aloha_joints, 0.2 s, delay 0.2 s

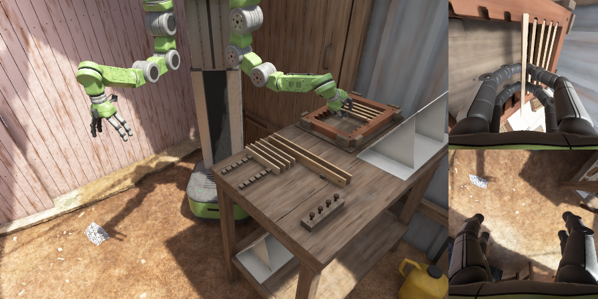R joints 15 5 74 37 113 156 17, 542 -321 140, 0 0 -100, 15 99 0, 126, tips 18 -74 147, 18 74 147, -18 74 147, -18 -74 147. L joints 52 -19 72 49 100 111 40, 213 654 78, -47 53 -71, -51 49 70, 0, tips 19 8 145, 18 -8 146, -18 -8 146, -18 8 145. Torso joints 692. Base. Camera 1407 313 722, -79 -16 -59, -14 99 -7
[0.915, -0.328, 1.254, 0.862, 1.746, 1.941, 0.707, 0.00, 0.019, 0.008, 0.145, 0.018, -0.008, 0.146, -0.018, -0.008, 0.146, -0.018, 0.008, 0.145, 0.261, 0.085, 1.288, 0.646, 1.975, 2.717, 0.296, 1.00, 0.018, -0.074, 0.147, 0.018, 0.074, 0.147, -0.018, 0.074, 0.147, -0.018, -0.074, 0.147, 0.692, 0.000, 0.000, 0.000]

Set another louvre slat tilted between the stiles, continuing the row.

[0.934, -0.337, 1.247, 0.870, 1.766, 1.927, 0.702, 0.00, 0.019, -0.016, 0.130, 0.018, 0.031, 0.117, -0.018, 0.030, 0.119, -0.018, -0.029, 0.119, 0.261, 0.086, 1.287, 0.646, 1.975, 2.717, 0.297, 1.00, 0.018, -0.074, 0.147, 0.018, 0.074, 0.147, -0.018, 0.074, 0.147, -0.018, -0.074, 0.147, 0.692, 0.000, 0.000, 0.000]
